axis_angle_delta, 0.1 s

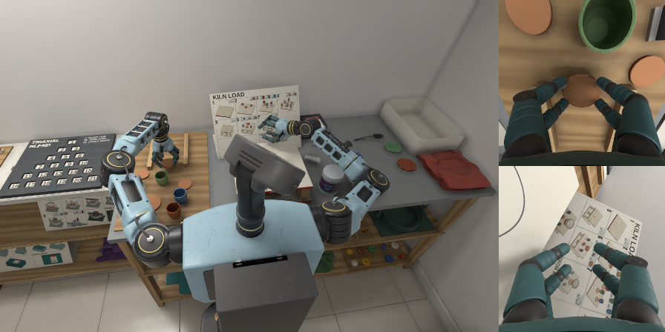R 629 -164 172, 61 64 -46, 28 37 89, 32, tips 19 -24 131, 19 25 131, -19 24 131, -19 -24 131. L 607 273 56, 0 0 -100, 0 100 0, 40, tips 19 27 131, 19 -29 131, -19 -28 131, -19 28 131. Base. Camera -297 70 918, 69 -13 -72, -16 -99 2

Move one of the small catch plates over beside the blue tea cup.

right position: 0.0 0.0 0.0; gripper: 3.2; thumb: 0.0 0.0 0.0; index: 0.0 0.0 0.0; middle: 0.0 0.0 0.0; ring: 0.0 0.0 0.0
left position: 0.0 0.0 0.0; gripper: 2.5; thumb: 0.0 -0.8 -0.1; index: 0.0 1.3 -0.3; middle: 0.0 1.3 -0.3; ring: 0.0 -1.2 -0.3
base: 0.0 0.0 0.0
